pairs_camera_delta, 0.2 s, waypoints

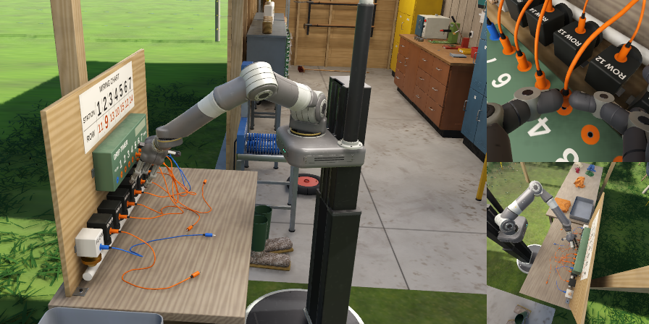R -400 -7 1933, -51 31 81, -6 92 -39, 6, tips 0 -18 159, 30 94 176, 0 11 161, -30 94 176. Base. Camera 1005, 3 -93 -38

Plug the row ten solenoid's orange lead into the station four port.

position x=-5 y=+0 z=+1 grip=-6 thumb thumb_x=+0 thumb_y=+11 thumb_z=-7 index index_x=+0 index_y=-1 index_z=+0 middle middle_x=+0 middle_y=-18 middle_z=-12 ring ring_x=+0 ring_y=+1 ring_z=+0 | base forward=+0 left=+0 turn_left=+0.0
